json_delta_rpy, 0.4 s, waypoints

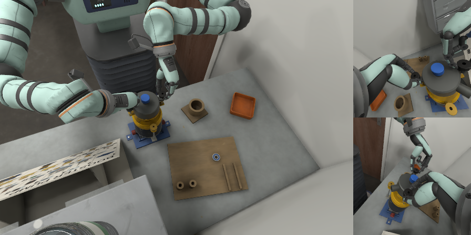R 490 -73 244, -32 5 -95, 16 99 0, 8, tips 15 26 104, 15 55 105, 5 38 53. L 489 37 244, 11 -31 -95, -95 -32 0, 8, tips 14 -25 104, 12 -55 105, 5 -38 53. Base. Camera 804 -100 760, -38 25 -89, 40 91 8

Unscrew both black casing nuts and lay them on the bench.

{"right": {"position": {"x": -0.1, "y": 0.0, "z": 0.2}, "rotation": {"roll": 0.0, "pitch": 0.0, "yaw": -0.1}, "grip": 0.00, "thumb": {"thumb_x": 2.5, "thumb_y": 20.0, "thumb_z": -7.8}, "index": {"index_x": 0.9, "index_y": -19.9, "index_z": -7.2}, "middle": {"middle_x": 0.0, "middle_y": 0.0, "middle_z": -0.1}}, "left": {"position": {"x": -0.5, "y": 0.1, "z": 2.3}, "rotation": {"roll": 0.0, "pitch": 0.0, "yaw": -0.1}, "grip": 0.00, "thumb": {"thumb_x": 1.9, "thumb_y": -21.6, "thumb_z": -8.3}, "index": {"index_x": 4.3, "index_y": 20.7, "index_z": -8.2}, "middle": {"middle_x": 0.0, "middle_y": 0.0, "middle_z": -0.1}}, "base": {"forward": 0.1, "left": 0.0, "turn_left": 0.0}}
